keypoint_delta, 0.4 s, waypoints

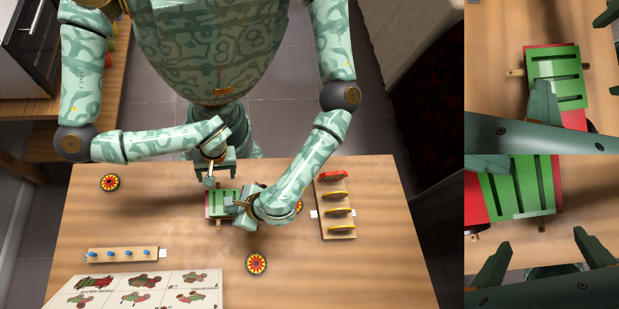R -35 785 290, 2 99 -13, -99 0 -12, 84. L 5 795 193, -51 84 16, 28 -1 96, 0. Base. Camera 885, 1 91 42, 100 -1 0

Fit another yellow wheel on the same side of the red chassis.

R406509450486500575488498566 L499508500502500500502500500 B500500500
